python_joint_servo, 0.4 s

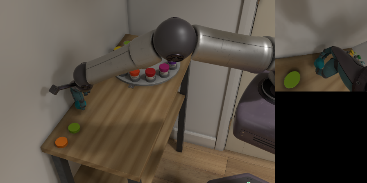R joints -44 70 -33 65 -5 32 70, 691 219 45, 0 0 -100, 87 -50 0, 35, tips 15 23 124, 24 73 125, 7 72 125, -10 40 62, -21 40 56. Torso joints 701. Base. Camera 11 785 848, 44 -60 -66, -83 -56 -4
arm.servo_j([-0.761, 1.228, -0.574, 1.132, -0.089, 0.550, 1.222])
arm.gripper.move(0.035)
arm.move_thumb(0.015, 0.023, 0.124)
arm.move_index(0.024, 0.073, 0.125)
arm.move_middle(0.007, 0.072, 0.125)
arm.move_ring(-0.010, 0.040, 0.062)
arm.move_little(-0.021, 0.040, 0.056)
torso.move(0.701)
base.move(0.000, 0.000, 0.000)

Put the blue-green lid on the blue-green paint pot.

arm.servo_j([-0.664, 1.081, -0.569, 1.287, -0.123, 0.498, 1.069])
arm.gripper.move(0.020)
arm.move_thumb(0.016, 0.034, 0.122)
arm.move_index(0.023, 0.066, 0.124)
arm.move_middle(0.006, 0.066, 0.124)
arm.move_ring(-0.010, 0.041, 0.058)
arm.move_little(-0.021, 0.040, 0.053)
